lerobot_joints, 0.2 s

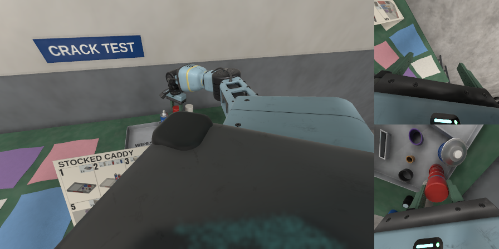R joints 84 70 -89 55 -87 77 -96, 427 -664 149, 1 0 -100, 99 -16 1, 49. L joints 114 34 -76 69 94 -115 37, 525 274 463, 0 0 -100, 0 100 0, 110. Torso joints 514. Base. Head -63 41. Camera 55 -74 646, 34 -67 -66, -89 -45 0
{"right_j1.pos": 84.3, "right_j2.pos": 70.2, "right_j3.pos": -88.7, "right_j4.pos": 55.1, "right_j5.pos": -87.1, "right_j6.pos": 77.0, "right_j7.pos": -96.0, "right_grip.pos": 44, "left_j1.pos": 113.5, "left_j2.pos": 34.5, "left_j3.pos": -76.2, "left_j4.pos": 69.1, "left_j5.pos": 94.3, "left_j6.pos": -115.5, "left_j7.pos": 37.1, "left_grip.pos": 100, "t1.pos": 513.6, "forward.pos": 0.0, "left.pos": 0.0, "turn_left.pos": 0.0, "pan.pos": -62.9, "tilt.pos": 41.4}

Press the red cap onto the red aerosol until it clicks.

{"right_j1.pos": 84.0, "right_j2.pos": 70.4, "right_j3.pos": -88.7, "right_j4.pos": 55.3, "right_j5.pos": -87.0, "right_j6.pos": 76.7, "right_j7.pos": -96.0, "right_grip.pos": 61, "left_j1.pos": 113.7, "left_j2.pos": 34.4, "left_j3.pos": -76.1, "left_j4.pos": 69.1, "left_j5.pos": 94.3, "left_j6.pos": -115.5, "left_j7.pos": 37.2, "left_grip.pos": 100, "t1.pos": 513.2, "forward.pos": 0.0, "left.pos": 0.0, "turn_left.pos": 0.0, "pan.pos": -62.8, "tilt.pos": 41.4}
